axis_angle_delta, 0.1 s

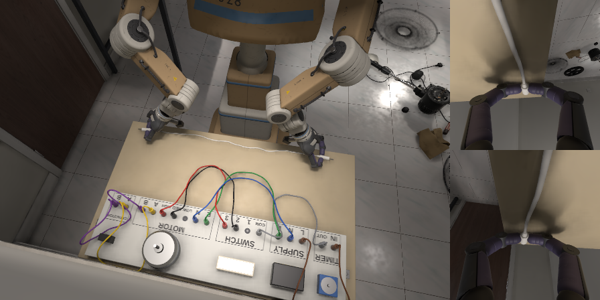R 372 -337 0, 8 -61 -79, 99 13 0, 8, tips 0 -13 128, 0 11 129. L 369 307 0, 8 61 -79, -99 12 0, 8, tips 0 12 128, 0 -12 129. Base. Camera 836 91 890, -44 -12 -89, -20 98 -4

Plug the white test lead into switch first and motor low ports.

right position: 0.0 0.0 -0.1; gripper: 0.0; thumb: 0.0 1.8 -1.2; index: 0.0 -2.6 -1.9
left position: 0.0 -0.1 -0.1; rotation: -0.93 -0.29 0.21 0.2; gripper: 0.0; thumb: 0.0 -1.7 -1.2; index: 0.0 2.6 -1.9
base: 0.0 0.0 0.0
